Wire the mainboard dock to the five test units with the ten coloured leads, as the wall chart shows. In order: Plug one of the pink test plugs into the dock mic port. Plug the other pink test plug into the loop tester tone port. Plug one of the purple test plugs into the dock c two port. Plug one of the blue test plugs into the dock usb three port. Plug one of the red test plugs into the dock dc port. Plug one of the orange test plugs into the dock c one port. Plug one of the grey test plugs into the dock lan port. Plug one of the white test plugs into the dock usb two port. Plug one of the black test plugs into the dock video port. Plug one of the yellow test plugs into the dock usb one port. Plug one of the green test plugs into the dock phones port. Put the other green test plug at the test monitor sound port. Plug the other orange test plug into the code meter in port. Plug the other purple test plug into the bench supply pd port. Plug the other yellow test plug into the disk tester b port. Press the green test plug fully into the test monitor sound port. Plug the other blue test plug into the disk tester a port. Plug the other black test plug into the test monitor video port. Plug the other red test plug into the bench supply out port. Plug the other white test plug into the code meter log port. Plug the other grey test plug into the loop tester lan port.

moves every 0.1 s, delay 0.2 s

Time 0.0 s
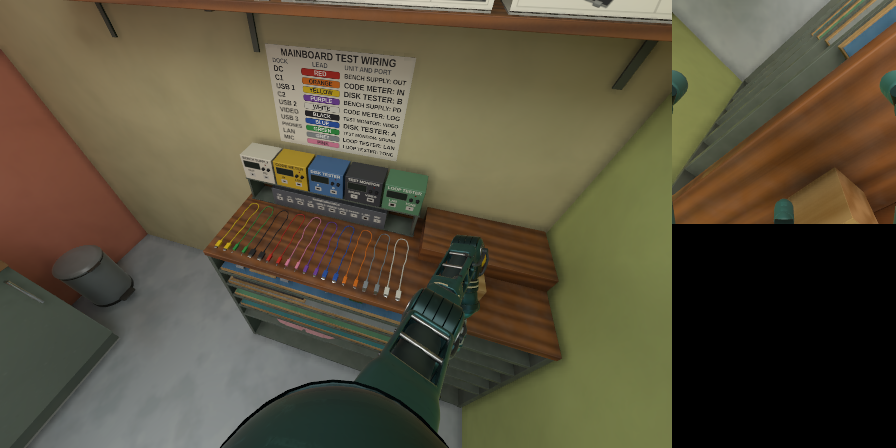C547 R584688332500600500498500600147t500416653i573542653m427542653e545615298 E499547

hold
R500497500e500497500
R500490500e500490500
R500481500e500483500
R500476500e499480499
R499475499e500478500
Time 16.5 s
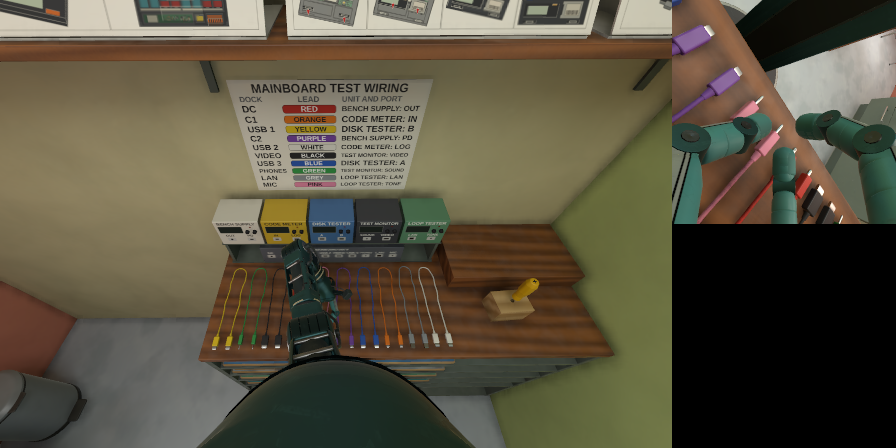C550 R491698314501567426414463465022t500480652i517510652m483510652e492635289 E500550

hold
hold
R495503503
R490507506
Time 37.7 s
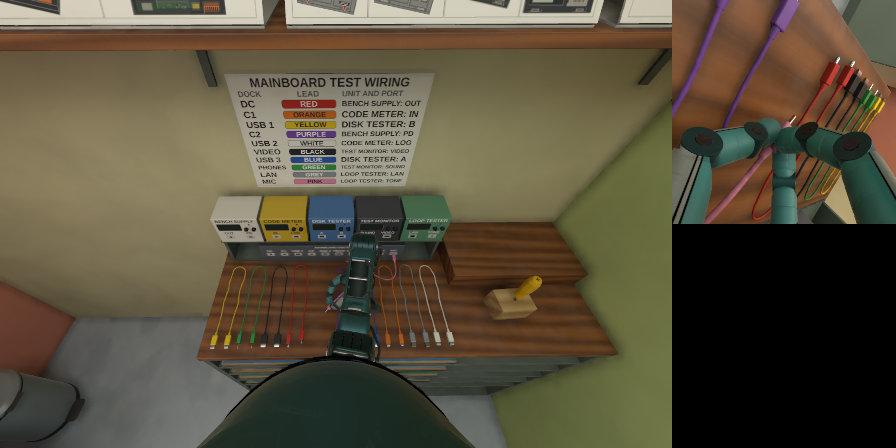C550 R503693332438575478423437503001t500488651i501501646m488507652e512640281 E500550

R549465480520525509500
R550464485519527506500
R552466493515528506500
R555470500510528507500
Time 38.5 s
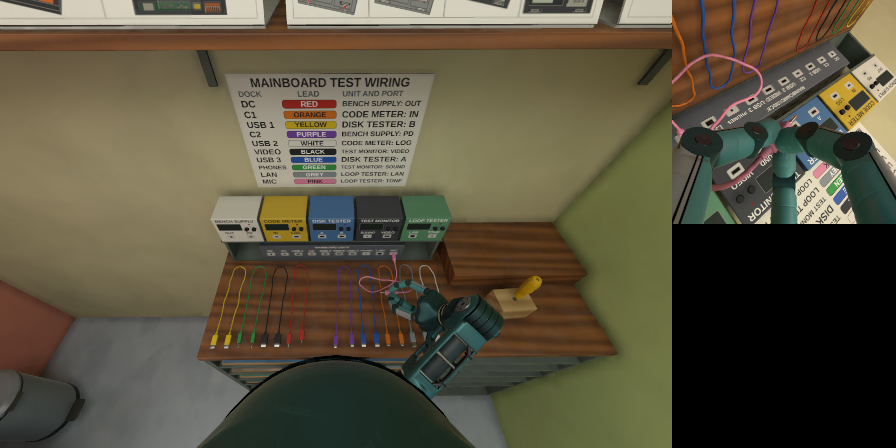C550 R544666328436548561451414516001t500488652i501501646m488507652e523646258 E500550

R532498537490528520500t500512494i496497497m515490491
R526500539489527522500i495497496m516490490
R523500538488527522500m516490490
R522501536487527522500m516490490
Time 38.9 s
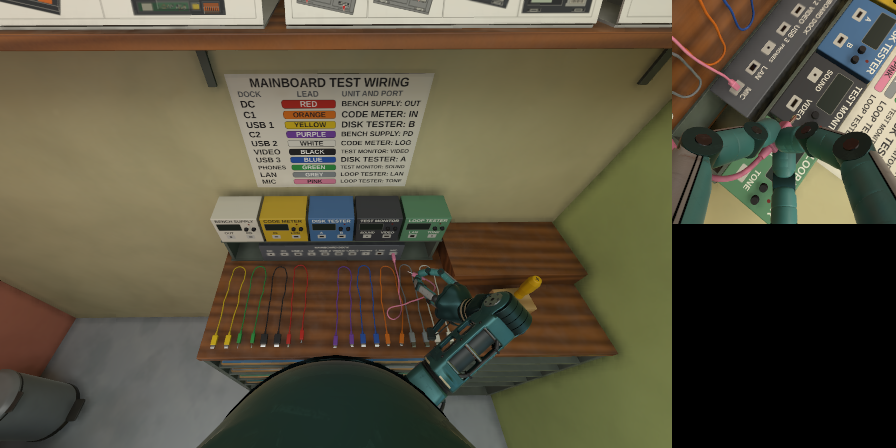C550 R561663340455539580487408538001t500488652i501501647m488507652e533642264 E500550

R521504532486527521500i495497497m515490490
R519509530485527520500m515490490
R518510529484528520500t500512493m515489490
R517508529485528520500m515489490
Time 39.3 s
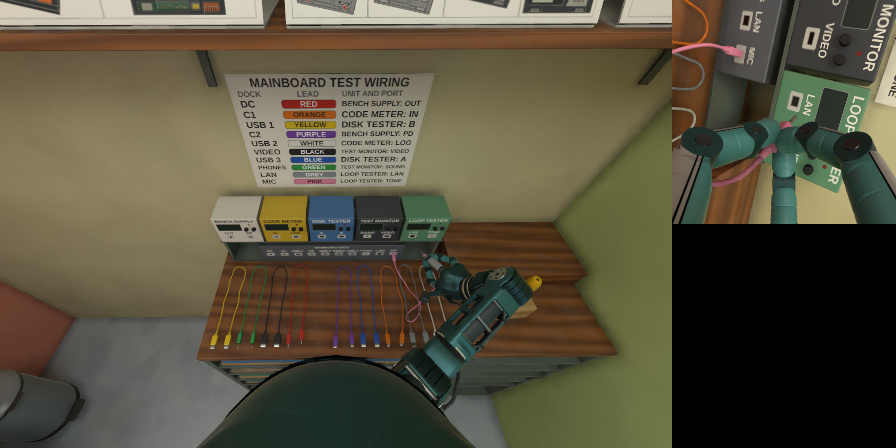C550 R570663353471542586526417549001t500488652i501501646m488507652e541635273 E500550

R516505525486527519500m515489490
R514502519487525517500m515489490
R509501512489520514500m515489490
R504501508491515511500m515489490
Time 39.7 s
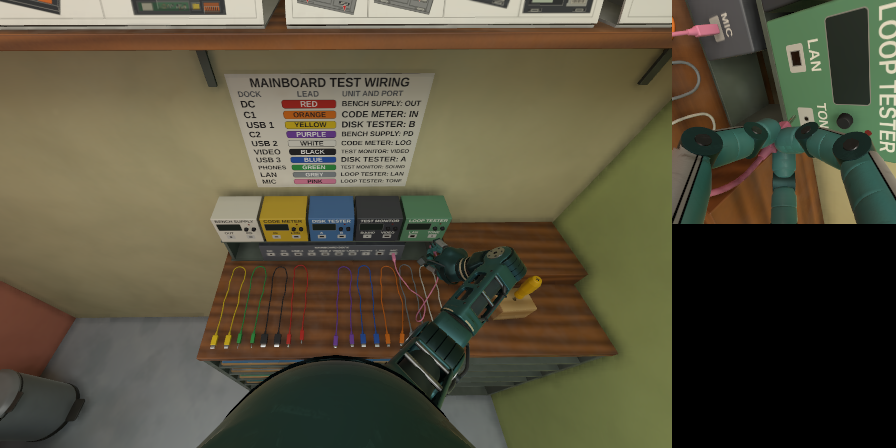C550 R577667365491555583566441547001t500488651i501501646m488507652e547627282 E500550

R500501504495508507500t500508496i500499500m510492494
R500500501498503503500m510492494
Rm510492494
Rm510492494
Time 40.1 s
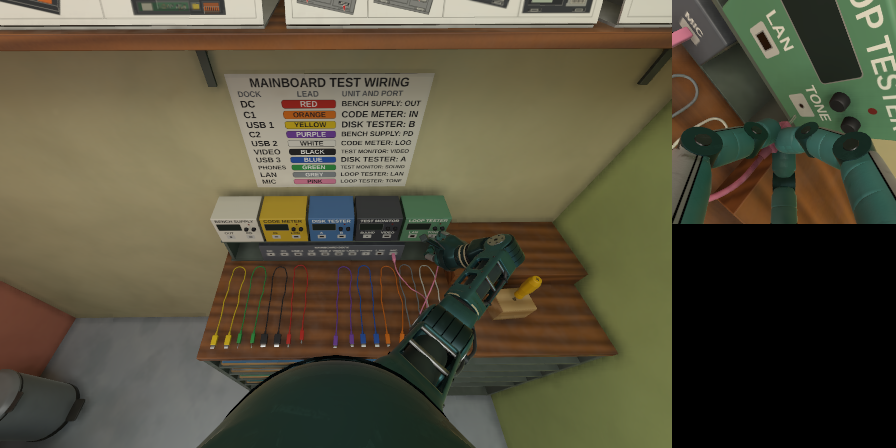C550 R581668370500567575586462534001t500488651i501501646m488507652e549622287 E500550

Rm510492494
R500499503501498500500m510491494
R500499506502497500500m510491494
R500499506m510491494
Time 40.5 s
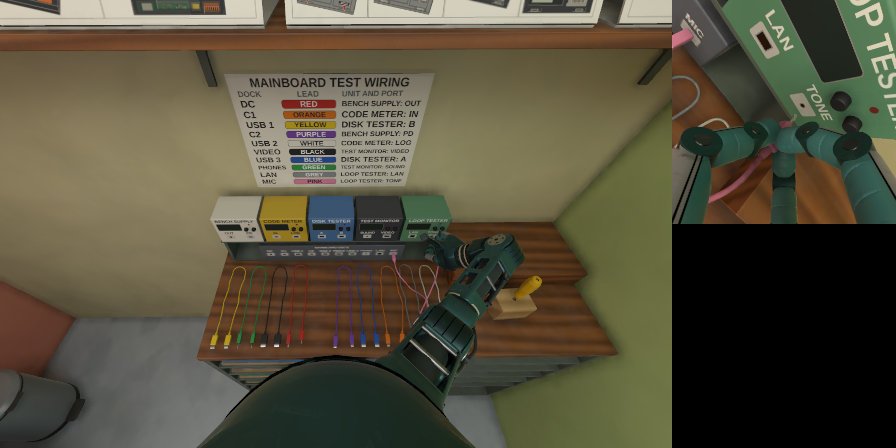C550 R581669370500567574586463534001t500488652i501501647m488507652e549622287 E500550

R500500504m510491493
R500500504m510491493
R500500504m510491493
R499500503m510491494
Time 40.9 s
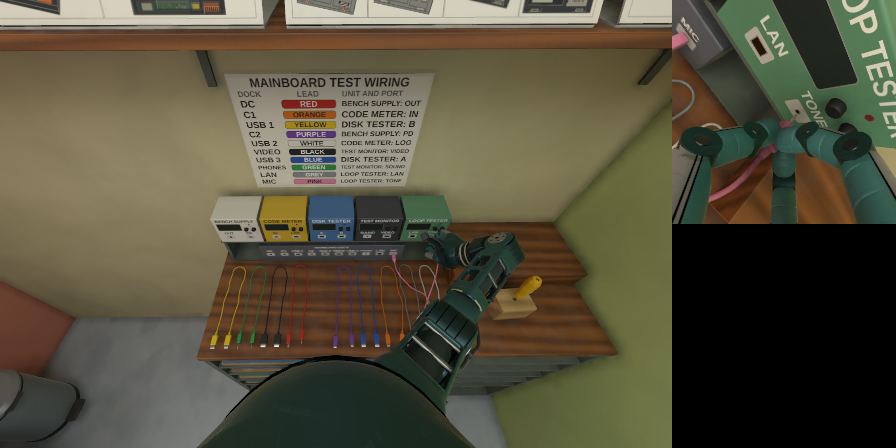C550 R581668372498566575586462535001t500488652i501501647m488507652e550620288 E500550

R500500503m510491494
R500500503m510491494
Rm510491493
Rt500510495i498498498m511490492
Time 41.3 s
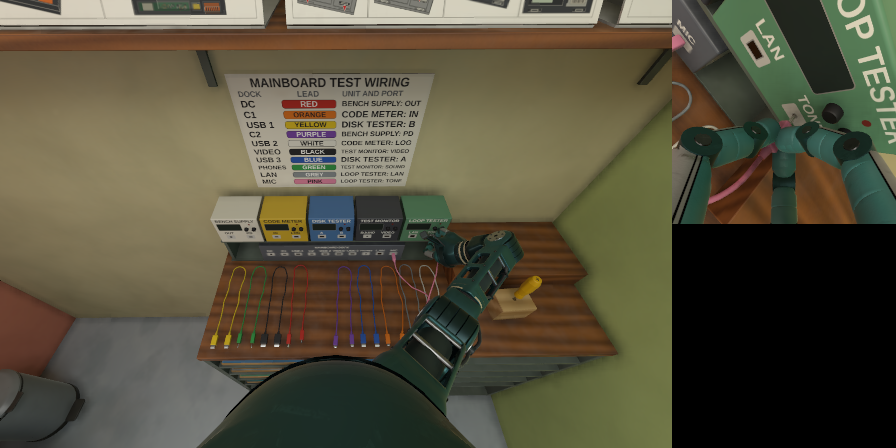C550 R581668373498566575586462536002t500488652i501501647m488507652e551618290 E500550

Rt500511494i496497497m513489491
Rt499515492i492494494m518486488
R500501502502500499500t499522486i484490486m526482479
R500502503505500500500t499523486i483489485m527481478
R500503504506500500500i484490486m527481478
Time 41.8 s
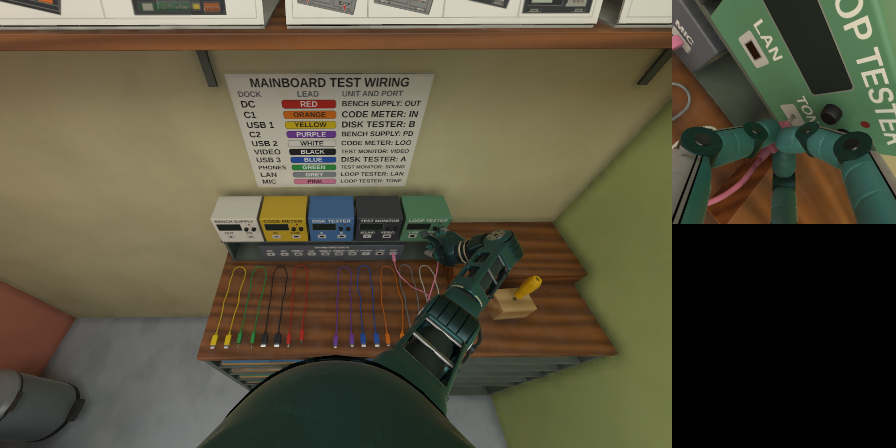C550 R581668374498566575586462536001t500488651i501501646m488507652e551618290 E500550

R500503506507500500500i484490486m526481478
R500503508508500500500i485490486m526481478
R500504508508500500500i485490486m526481478
R500503509507500500500i485490487m526481478
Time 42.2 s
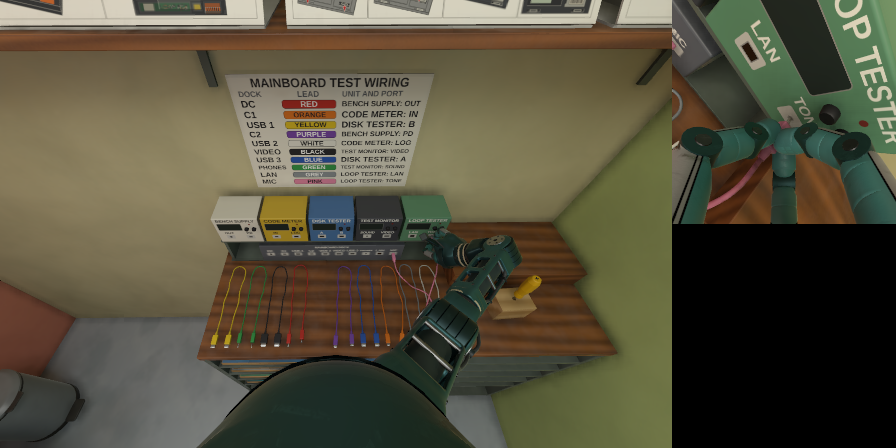C550 R581668375498560580585459533000t500488651i500500646m489506651e550620289 E500550

R500504511505500500500t499523486i485490487m526481478
R500503514i485490487m526481478
R500503516
R500503516
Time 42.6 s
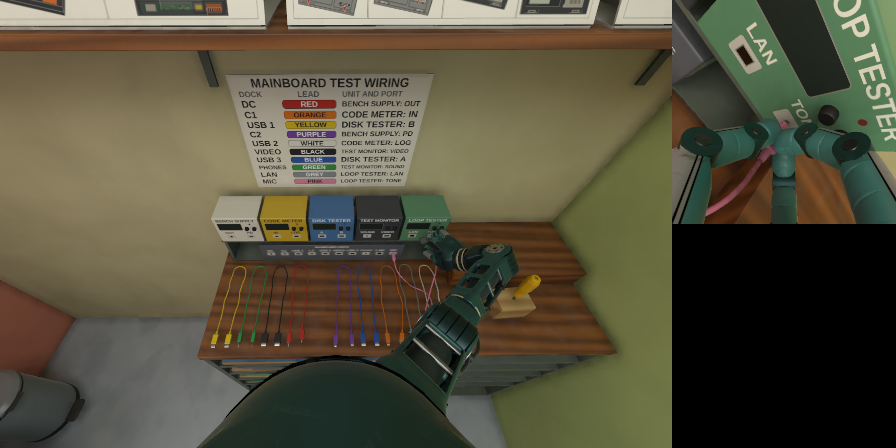C550 R581669377497553585586457529000t500488651i500500645m489506651e551620289 E500550

hold
hold
R500502503t500521487i486492489m526485481
R500501497t500519489i489494492m523487484
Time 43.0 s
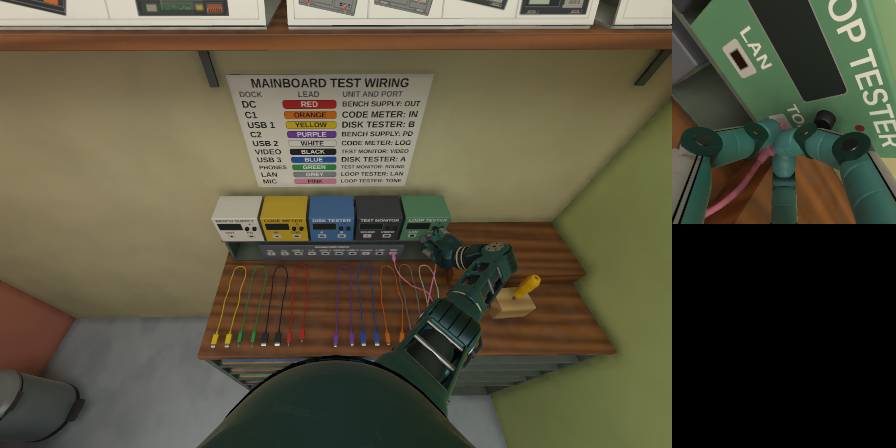C550 R581669378497552585586457529000t500488651i500500645m489506651e552619290 E500550

R500501496t500517491i491495493m521488486
Rt500516491i492495494m519489487
R499501497t500515492i493496495m518489488
Rt500510495i499499499m512493493
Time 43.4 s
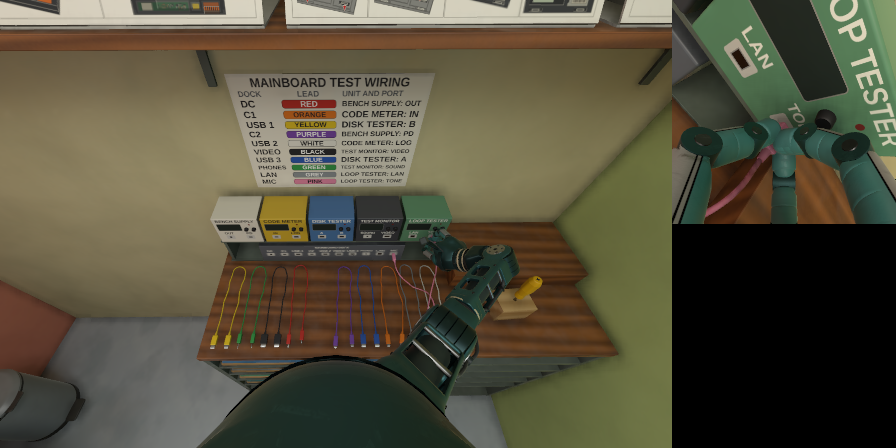C550 R581669375497552586586457529000t500488651i500500646m489506651e550622286 E500550

R500501498t500511495i498499498m514492492
Rt500512493i496498497m515491490
Rt500514493i495497496m517490489
Rt500510494i496498497m513493492
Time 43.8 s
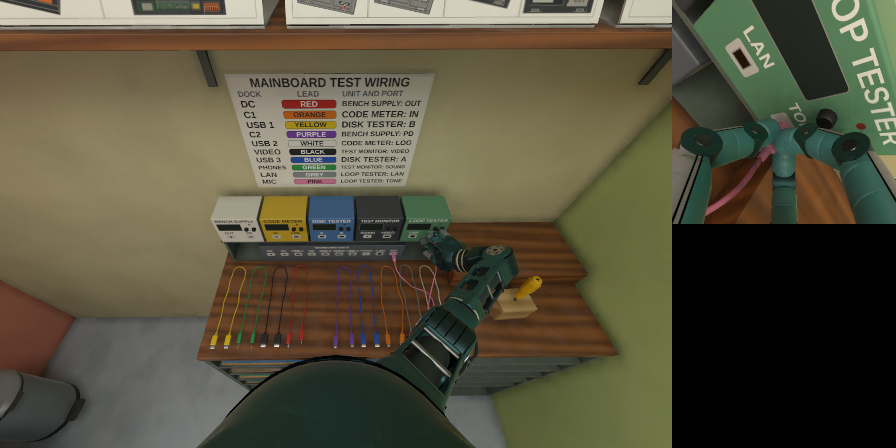C550 R581669376497551586586457529001t500488652i500500646m489507651e550622286 E500550

R500500500t500503499i499499499m504497498
R500500503t500499500i501500500m499500500
R500500501t500499500i502501500m499501500
R500501499t500498500m498501500
R500501497t500498500i503502501m498501500
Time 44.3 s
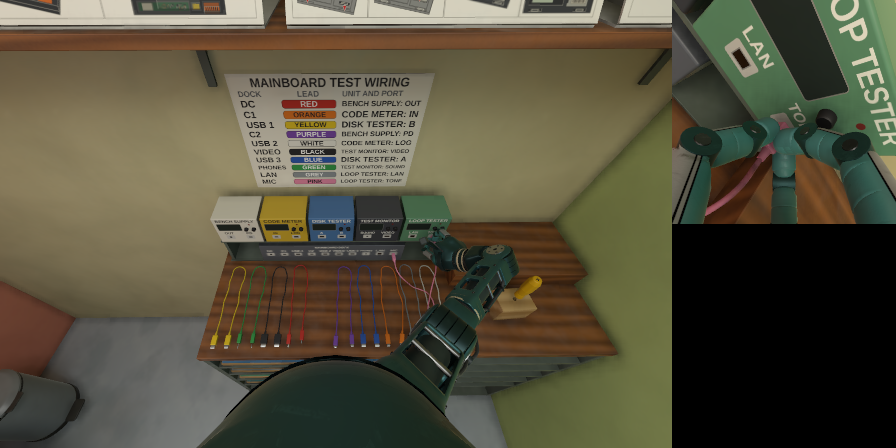C550 R581669376497552586586457529001t500487652i500500646m488507652e550621287 E500550

R500501496t500497500i503502501m498501500
R500500493m498501500
R500500491i506503502m499500500
Rt500499500i508505504
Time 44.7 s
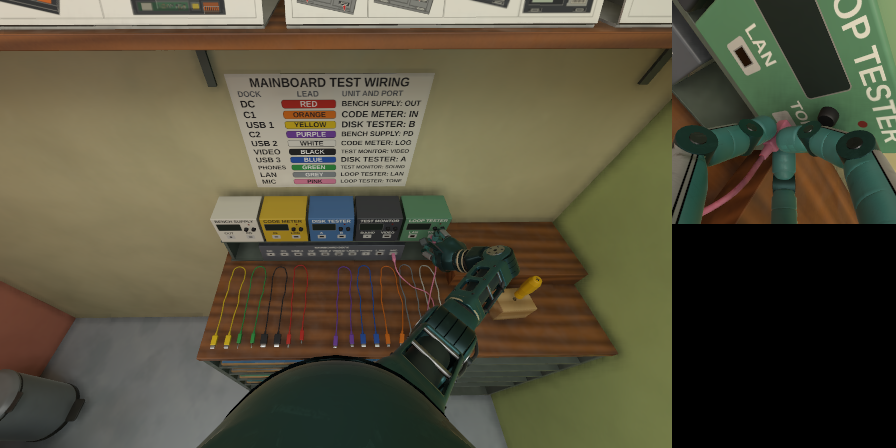C550 R581669375497552586586457529007t500484652i503502646m486508652e550622286 E500550

R500499498i509505504
Ri508504504m499500500
hold
R500499499t500497500i505503502m497502501
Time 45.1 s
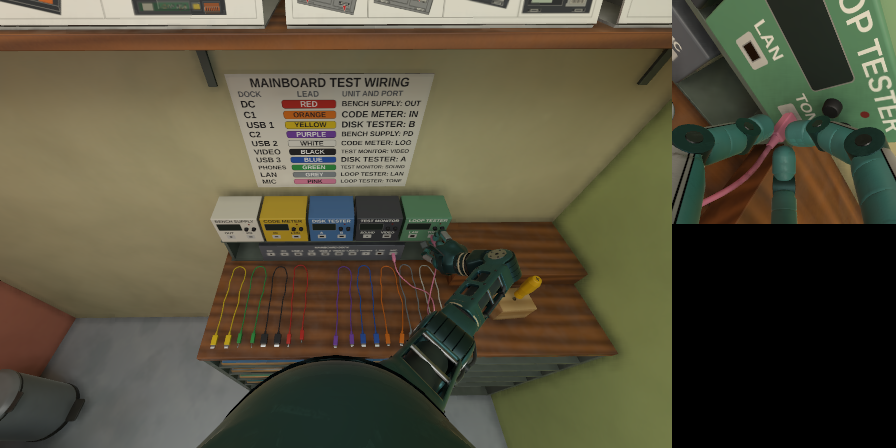C550 R581669373497552586586457529015t500482652i510506650m485509652e549624285 E500550

R500491493500499500500i504502501
R500484487501497498500
R497487486503488493500
R492494490506478489500
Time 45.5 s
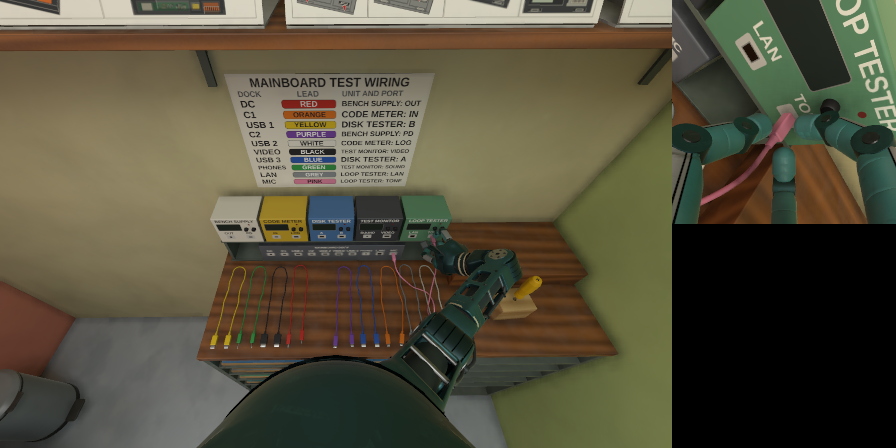C550 R581668372497552585585457529022t500480652i516509652m483510652e549624283 E500550

R487500491507471487500
R484502490507468486500
R482502489507467486500
R481499489508467487500
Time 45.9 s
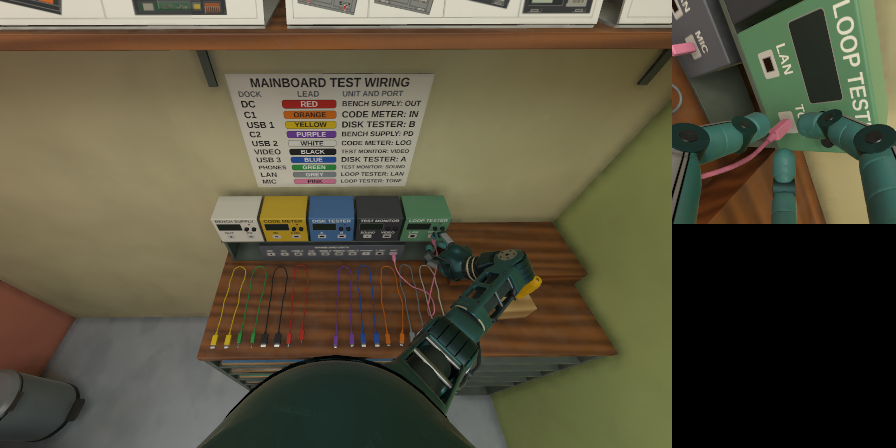C550 R577664367481547586569444546025t500479652i518510652m482510653e551624283 E500550

R480497488508467488500
R481495489508466488500
R481495489508466489500
R480497489507466489500
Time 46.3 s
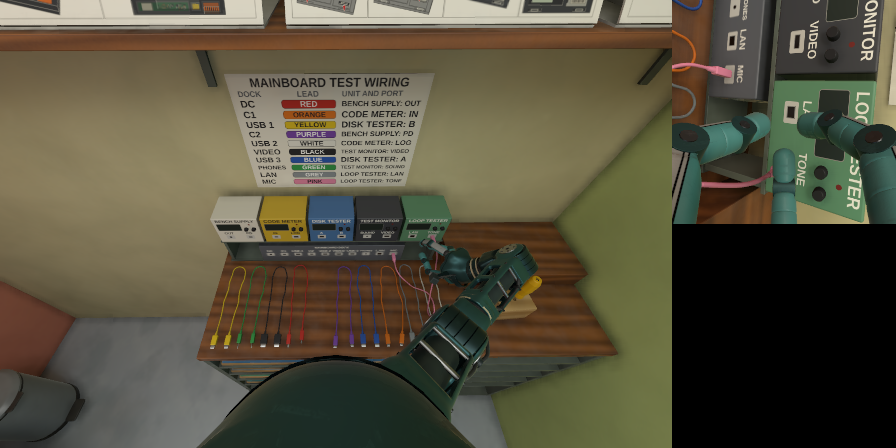C550 R569664362451544575531428562025t500479652i518510652m482510653e553619286 E500550

R479499488506466490500
R478498489505465490500
R477498489504465491500
R475499490503465492500
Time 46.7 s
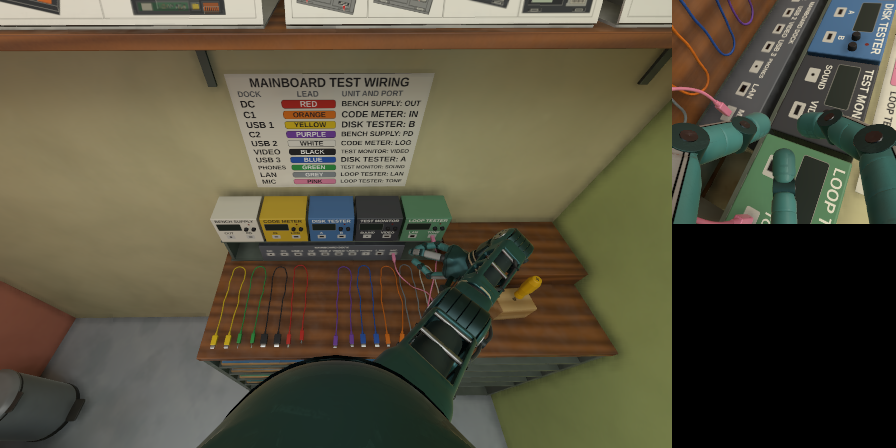C550 R562663357430546554495420560025t500479652i518510652m482510653e554613292 E500550

R473501490501465493500
R470502492500464492500
R465507494498465491500
R460514494497466490500
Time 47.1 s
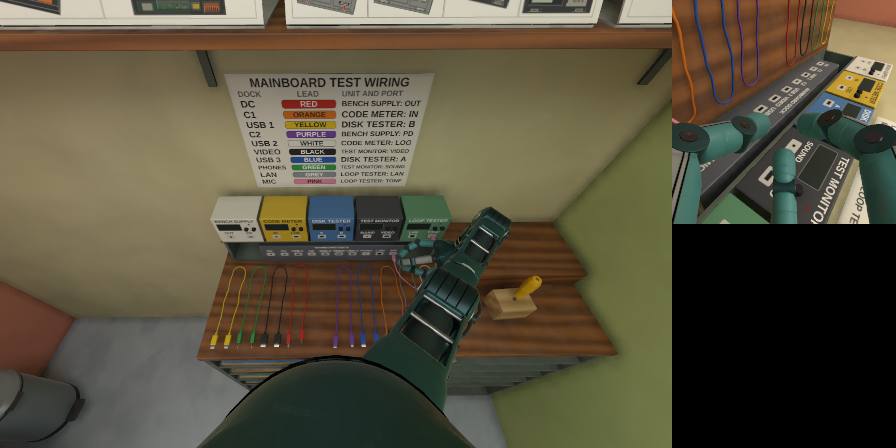C550 R550663351417554513455421541025t500479652i518510652m482510653e549609300 E500550

R454524490496468489500
R451532485495471489500
R450536480494475489500
R452537476494477488500
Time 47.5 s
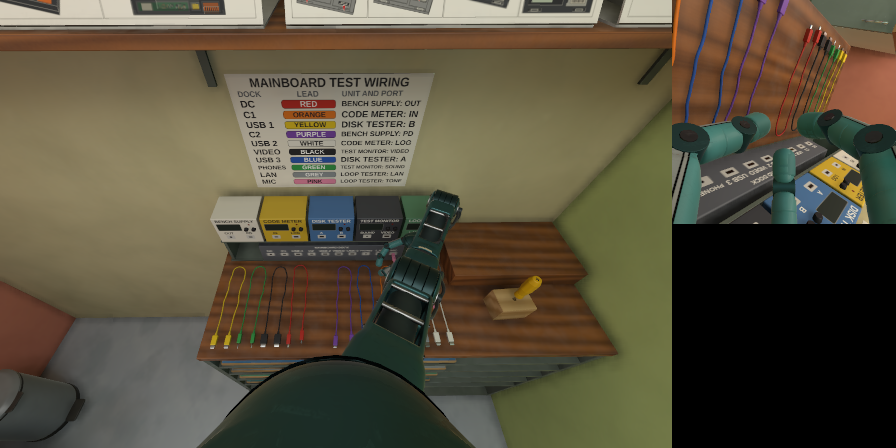C550 R535669346429565473430430515025t500479652i518510652m482510653e535613306 E500550

R456536470494477486500
R461535464493476485500
R472531459490478485500
R482526456486480486500
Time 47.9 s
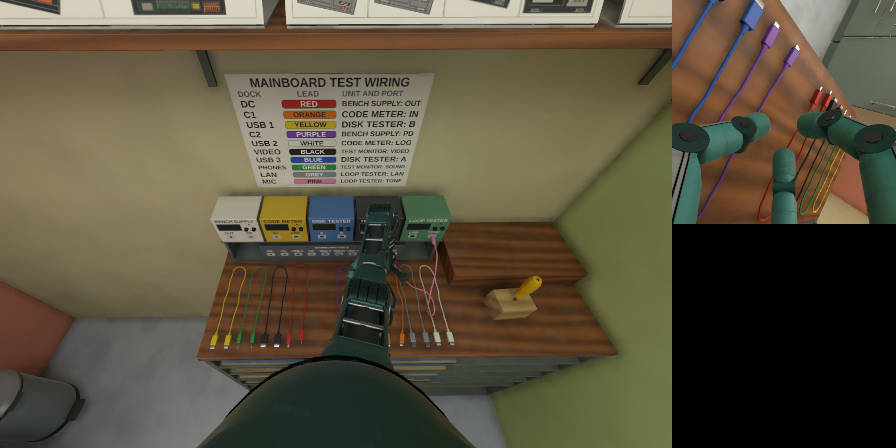C550 R517684336455571446417444494025t500479652i518510652m482510653e515625301 E500550

R491519461486484488500
R496513470488489491500
R499507484493495495500
R500503494
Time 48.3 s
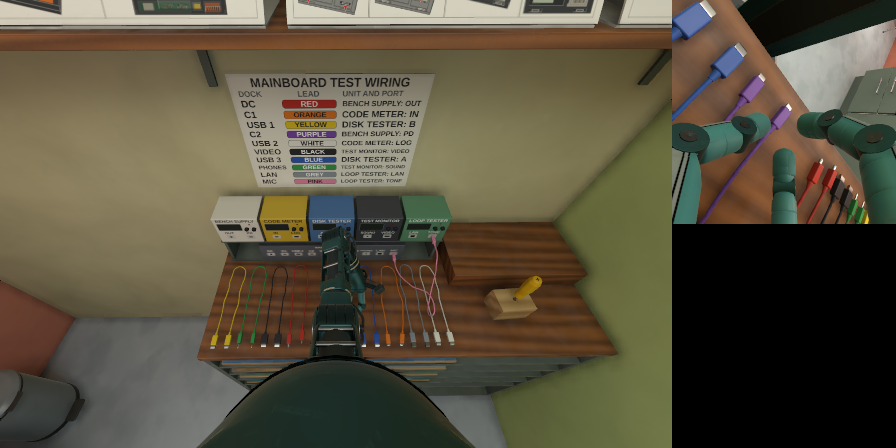C550 R509694319488566426412459477025t500479652i518510652m482510653e503633293 E500550

hold
hold
R494502502
R488505504
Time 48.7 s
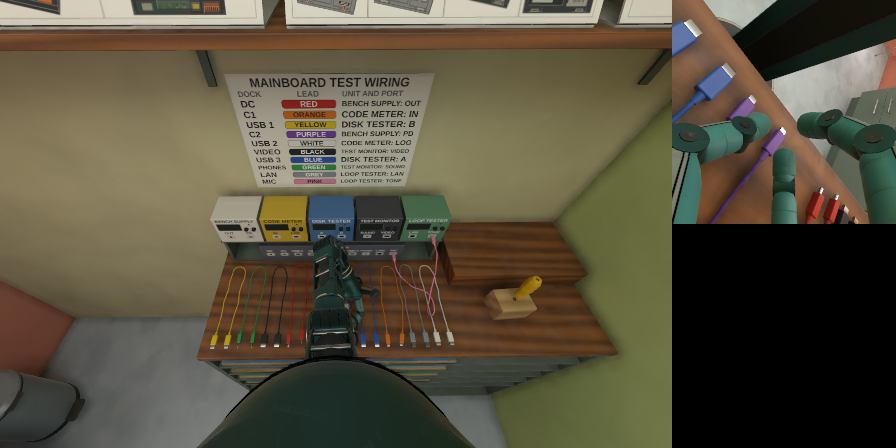C550 R509696314494562422411461476025t500479652i518510652m482510653e501634292 E500550

R486509505
R489513504499499500500
R493515502
R496515499500500501500
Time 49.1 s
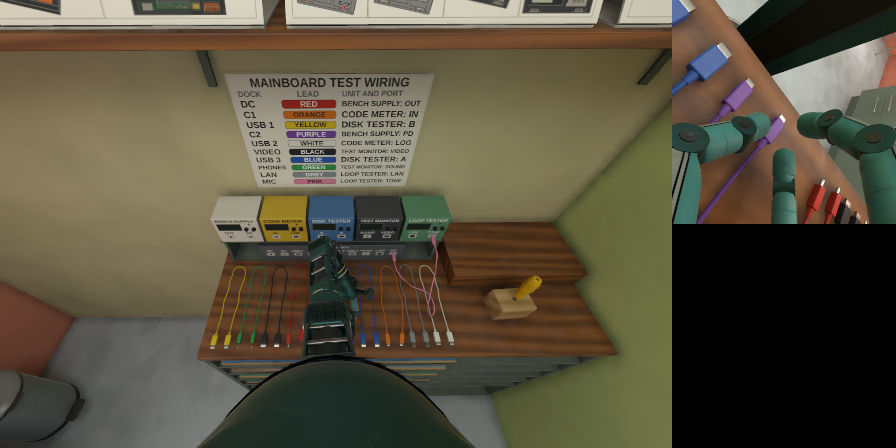C550 R505699315494562422411461476025t500479652i518510652m482510653e499632295 E500550

R498510492
R498505487
R499502489
hold
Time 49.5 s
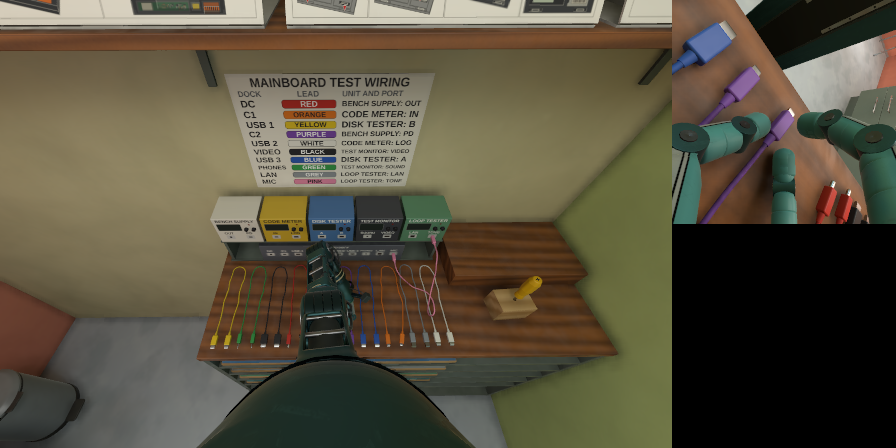C550 R503704313494561421412460476025t500479652i518510652m482510653e497629298 E500550

R500500499
Rt500499501
hold
Rt500501501i498499500m503498500
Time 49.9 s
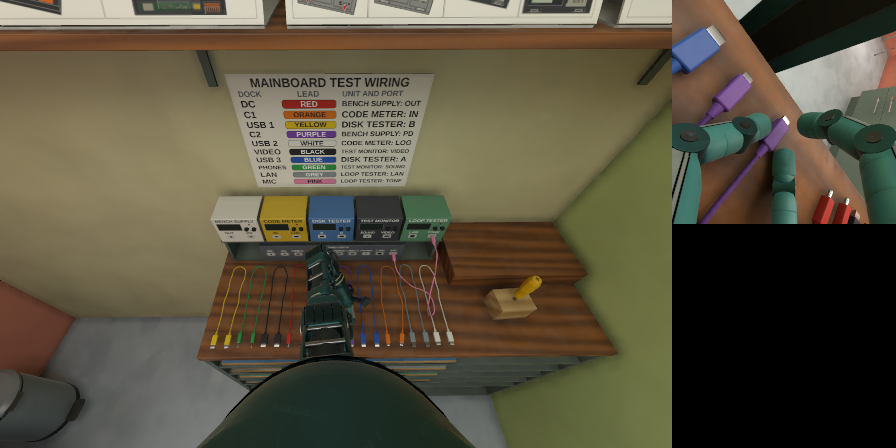C550 R503704312494561421412460476024t500480652i518510652m482510653e498632294 E500550

R500503500t500504500i496497500m505497500
R500505500t500505500
Rt500505500i495497500m505497500
Rt500498501i495497500m501500500
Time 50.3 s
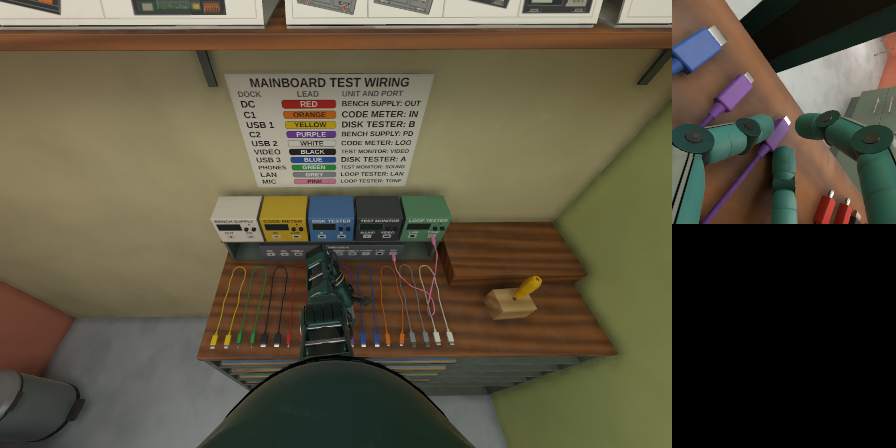C550 R503704312494561421412460476018t500483652i516509653m485509653e498632295 E500550

Rt500501500i498499499m503498499
Rt500502499i497498498m505497497
hold
hold
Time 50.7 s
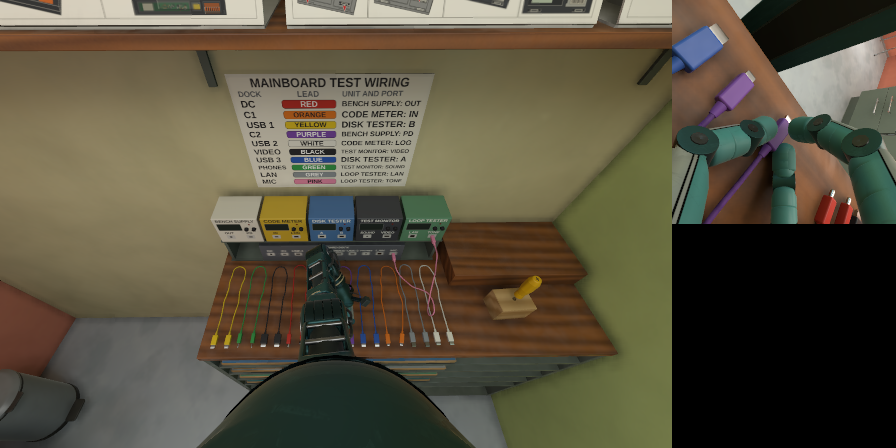C550 R503705312494561421412460476012t500485652i511506652m487508653e498631296 E500550

R504495500500497500500
R509488499500494500500
R516485498500494500500
R522489498500495500500m503498498
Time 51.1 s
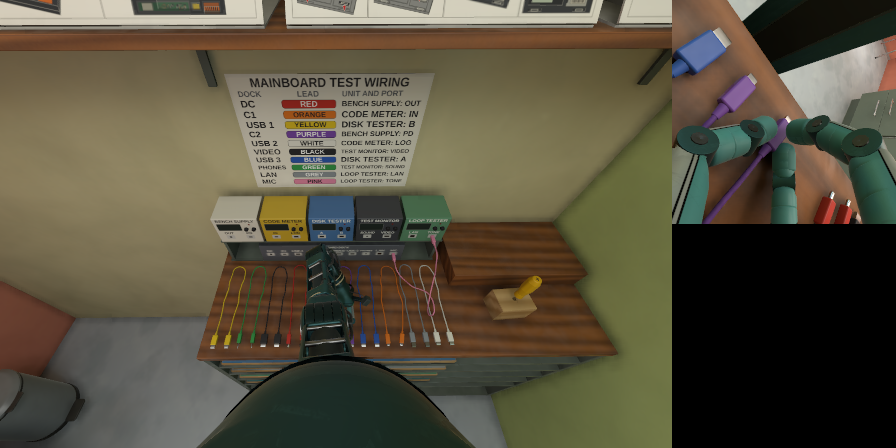C550 R504703312496561421412460473010t500485652i510505651m487507652e498632294 E500550

R524497498
R521505499500498500500
R513509499
R505508500
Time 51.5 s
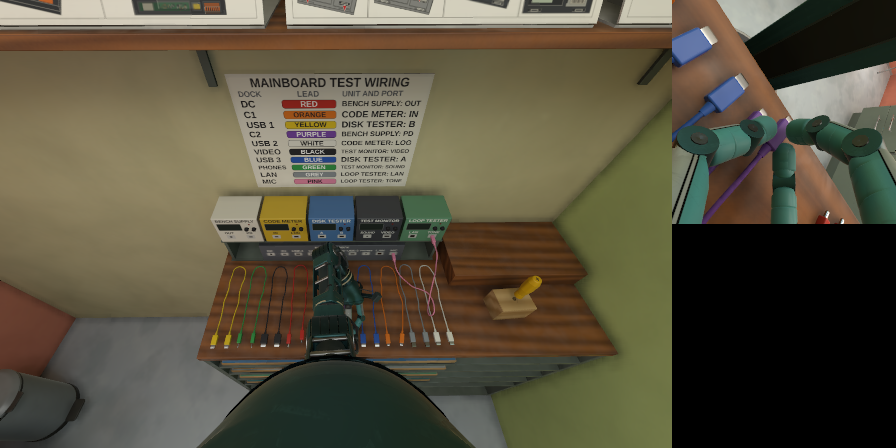C550 R513700312501562421414460468010t500485652i509505651m487507652e500636289 E500550

R500507501
R499505500
R500504500
hold
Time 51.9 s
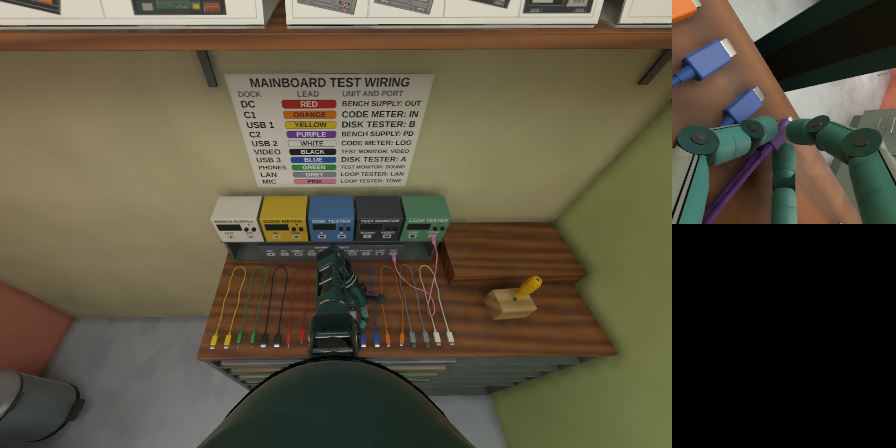C550 R515703311501561421414460468010t500485652i509505651m487507652e502635290 E500550

hold
hold
R499497511506503501500t500506497i496498498m506496498
R498492523512507503500t500510494i491495494m511493494
R495485537518513505500t500512493i489494493m514491492
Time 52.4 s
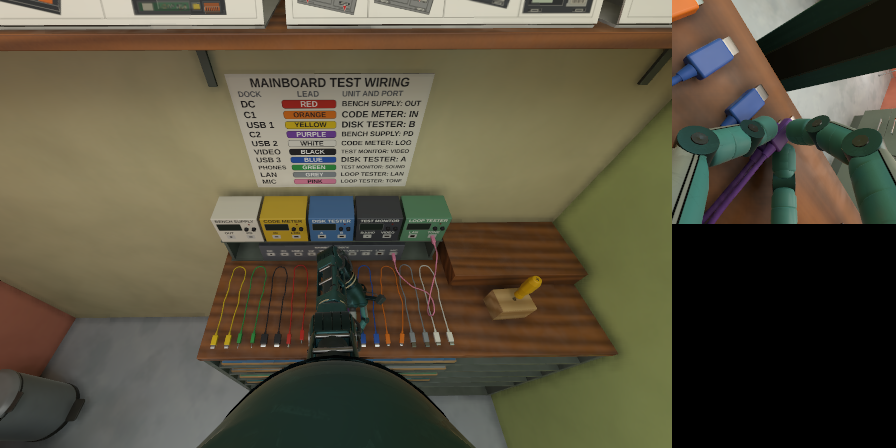C550 R515704311501562421414460467010t500485652i509505651m487507652e502635291 E500550

R492480545519520507500t500508496i497498498m510494495
R489476547517526510500t500506498i502501502m508494496
R486476543513531512500t500507497i502501501m510493495
R483479537509533513500m510493495
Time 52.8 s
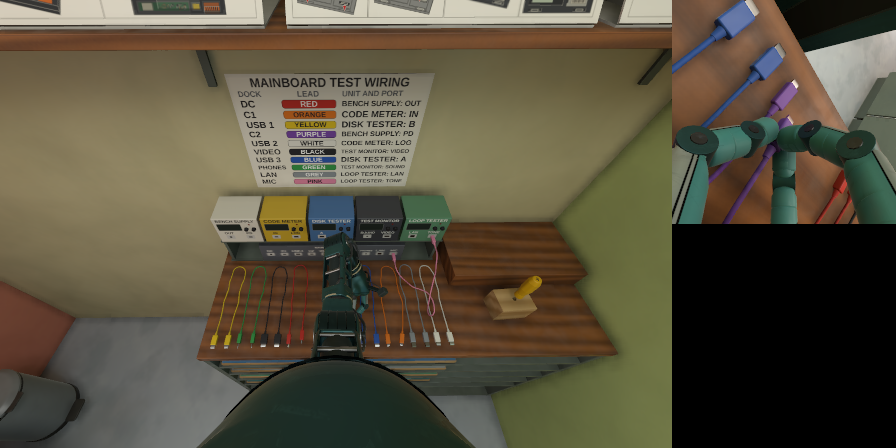C550 R512699325485577438412461474004t500486651i503502647m488507652e505634292 E500550

R480482531507533513500t500507497m507495496
R478484529507533513500t500506497i502501501m505496497
R478485530507534513500t500507497i500500501m507495496
R479489529504535512500t500508496i498499499m509493495
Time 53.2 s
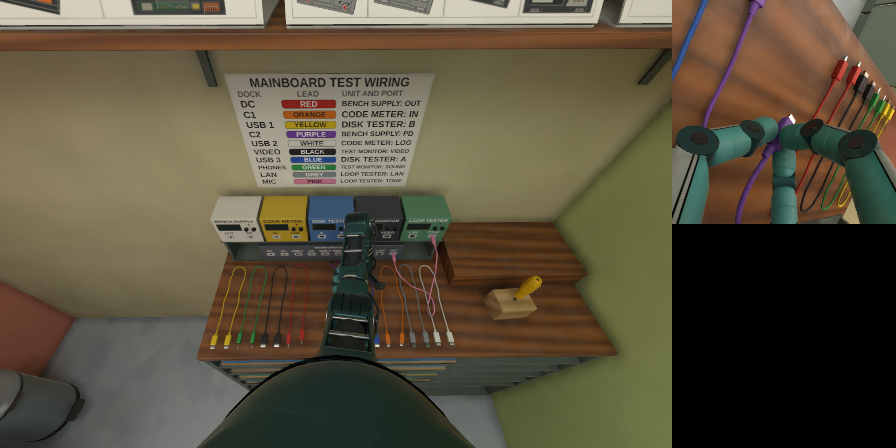C550 R506691340453579461414450502006t500486652i505503648m488507652e511629298 E500550

R480494526502535511500t500509495i496498497m511492493
R482497521499536509500t500510495i495497497m512491493
R483499516498536509500t500511494i495497497m514491492
R483500513496536509500t500509495i499499499m511492493
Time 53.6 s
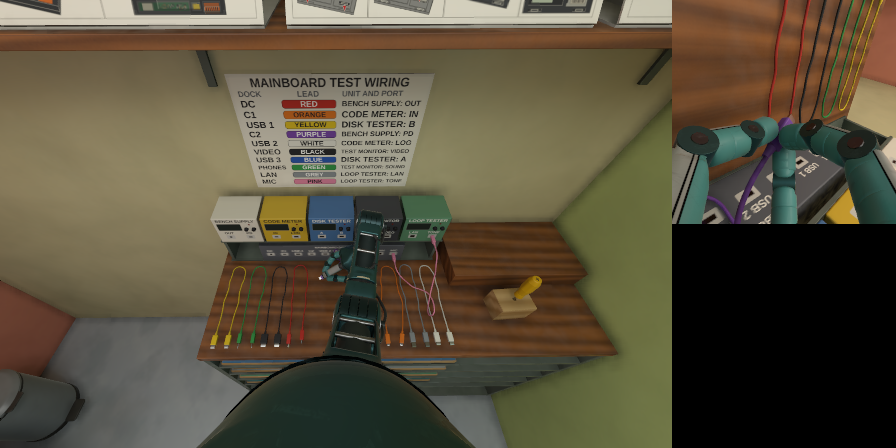C550 R495685354428569500437434540005t500486652i504502647m488507652e514630296 E500550

R484501511496535509500t500511494i498499498m512491492
R486502511495535509500t500510495i499499499m511492493
R488503510495535509500t500511495i498498499m512491493
R489505508495535509500t500510496i499499500m511492494
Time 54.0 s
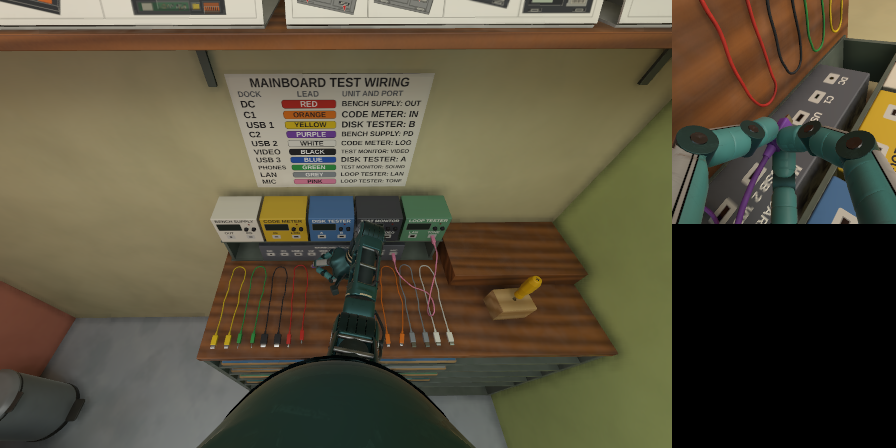C550 R488685361429561534472431566004t500486651i503502647m488507652e512636288 E500550

R490507506495535509500t500508496i501500501m508493495
R491510503494535510500m509493495
R492512501494535510500m508493495
R493513501494535510500t500509495i499499499m510492494
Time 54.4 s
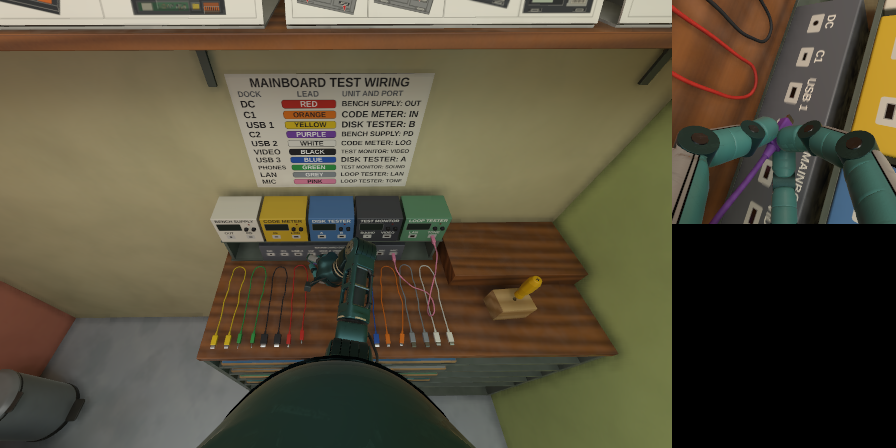C550 R483687365446557562516435574004t500486652i503502647m488507652e509642278 E500550

R495512503494535510500t500509496i500499500m509492495
R497510504494533511500t500510495i498498498m510492493
R499508505495531511500t500508496i500499500m509492495
R499506506496525510500t500510495i498498498m510491493
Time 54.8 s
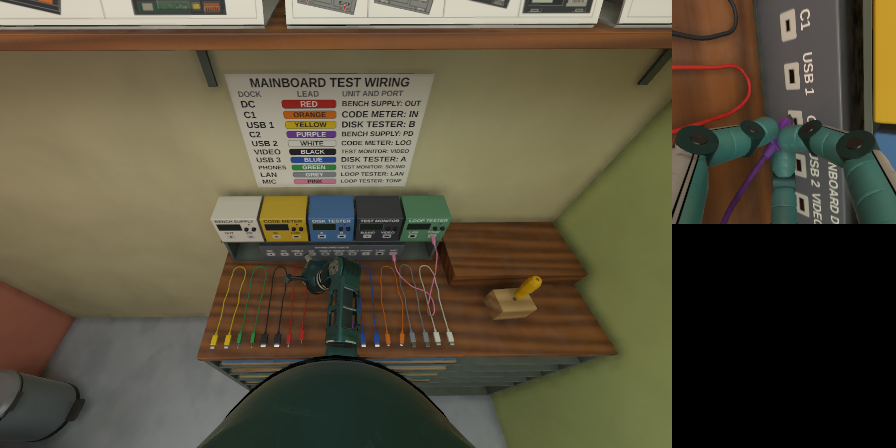C550 R481691367473558577559447561004t500486651i503502647m488507652e505646267 E500550

R499504506498518507500t500508496i501500500m508493495
R500502504499510504500i501500500m508493495
R500501501i501500500m508493495
Ri500499500m508493495
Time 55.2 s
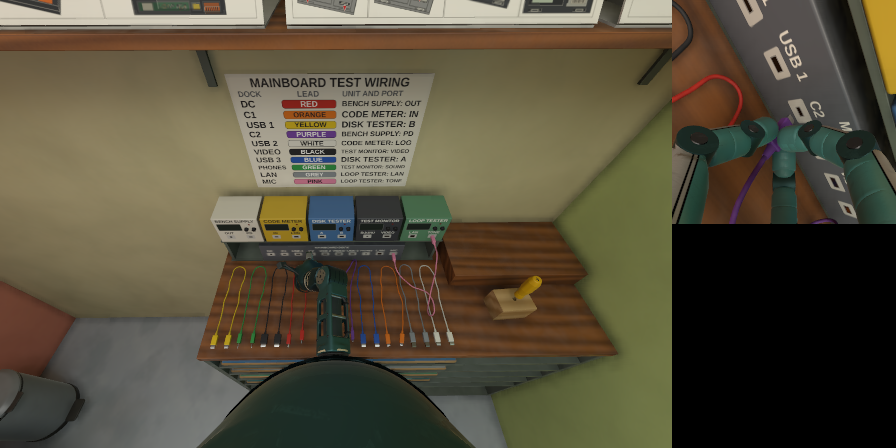C550 R481694369494560579583459538004t500486651i503502647m488507652e503647264 E500550

Rt500505498i503502502m504495498
Rm504495498
R500501503500502499500m504495498
R499501506499505499500m504494497
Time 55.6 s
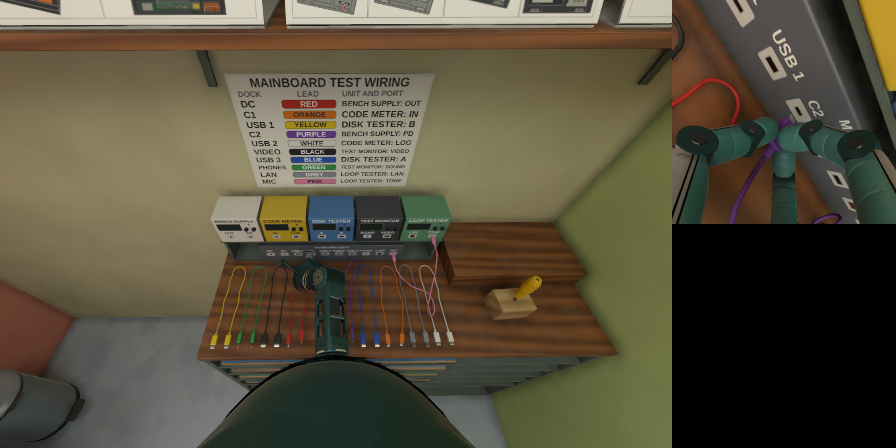C550 R481694370495561579585461535005t500486652i504502647m488507652e503647264 E500550

R499500507m505494497
R499499505m505494497
R500500504m505494497
R500500503m505494497
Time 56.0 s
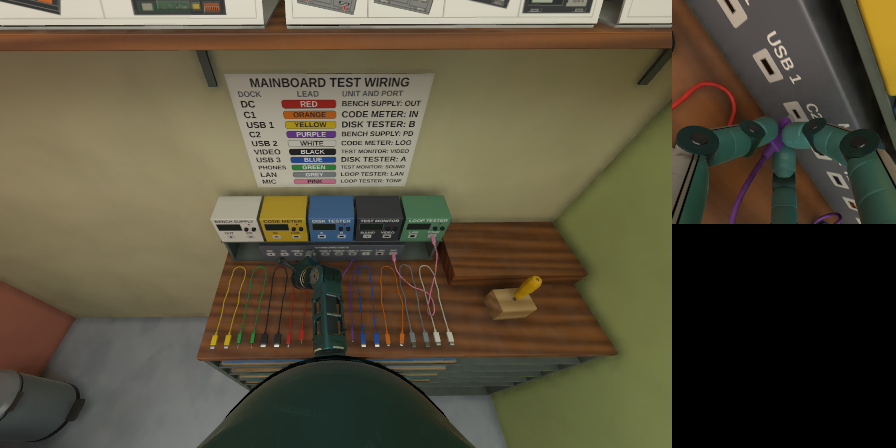C550 R481695371499561579586460532008t500486652i506504649m487507652e502647266 E500550

R500500503m505494497
Rm505494497
Rm505494497
R500500502t500507497i498499499m507493496
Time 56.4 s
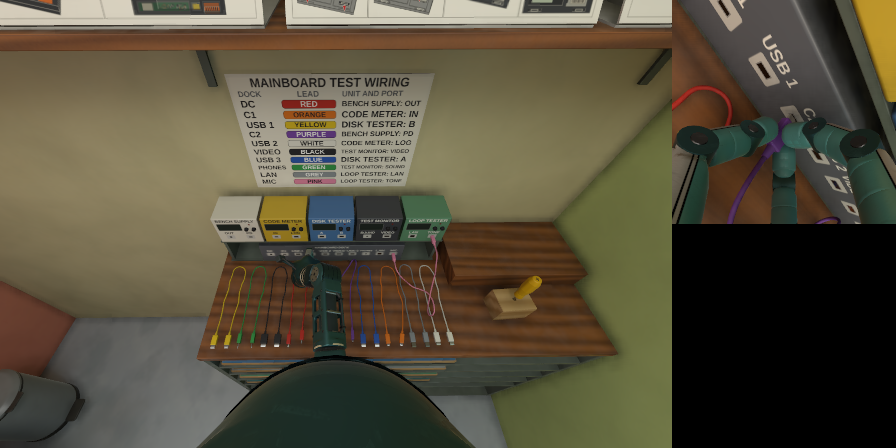C550 R481695373499561579586460532008t500486652i506504649m487507652e502646267 E500550

Rt500508496i497498498m509492495
Rt500509495i495497497m510491493
R501499502t500512494i493496495m514489491
R501499504t500517491i488493492m520485486
